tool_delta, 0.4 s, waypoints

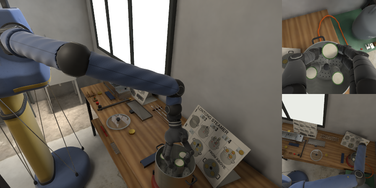R 170 670 473, 9 86 -50, -98 0 -19, 37, tips 0 -30 176, 15 29 178, -15 30 178. Base. Camera 916, -1 51 86, 100 1 0

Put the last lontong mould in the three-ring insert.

R492502511500496500485t500508497i500493498m500494498 B500500500
